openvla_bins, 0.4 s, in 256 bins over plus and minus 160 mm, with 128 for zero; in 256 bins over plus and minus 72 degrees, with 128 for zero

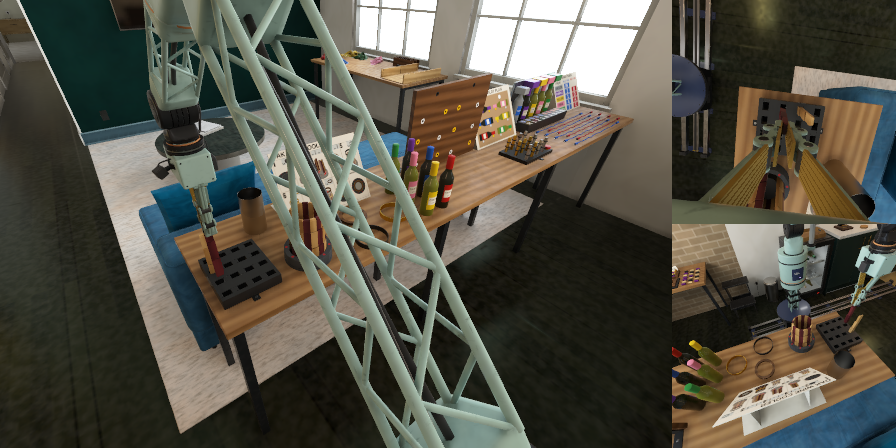R -363 8 941, 0 80 60, -58 -49 65, 8. Base. Camera 810, 0 -81 -59

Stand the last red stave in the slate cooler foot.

164 112 144 128 165 155 0 128 128 128
